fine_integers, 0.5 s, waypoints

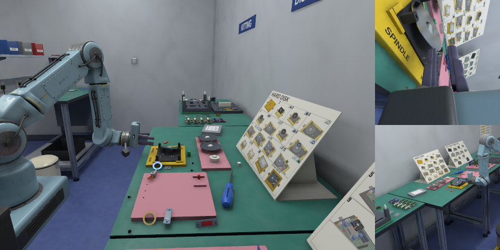R 382 -368 878, 0 -99 -14, -1 -14 99, 14. Base. Camera -508 -496 1219, 96 -3 -29, -3 -100 0
38161,-36811,87849,17133,-63,30,1390,0,0,0

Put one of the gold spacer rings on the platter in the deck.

38812,-37656,88791,18842,-3600,1476,4624,2,-1,0
